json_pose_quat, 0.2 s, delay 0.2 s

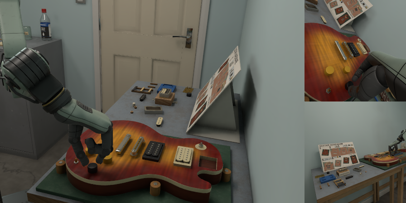R 183 -599 97, -3 -9 -100, 97 -25 0, 6, tips 19 38 149, 21 73 151, 8 52 89, -14 48 80. Base. Camera 8 -1155 498, 48 79 -39, 86 -50 5
{"arm": {"position": [0.183, -0.599, 0.097], "rotation": [0.027, 0.790, 0.612, -0.037], "gripper": 0.006, "thumb": [0.019, 0.038, 0.149], "index": [0.021, 0.073, 0.151], "middle": [0.008, 0.052, 0.089], "ring": [-0.014, 0.048, 0.080]}, "base": [0.000, 0.000, 0.000]}

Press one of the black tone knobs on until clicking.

{"arm": {"position": [0.183, -0.599, 0.095], "rotation": [0.000, 0.790, 0.613, -0.005], "gripper": 0.000, "thumb": [0.020, 0.044, 0.149], "index": [0.023, 0.063, 0.151], "middle": [0.008, 0.052, 0.090]}}
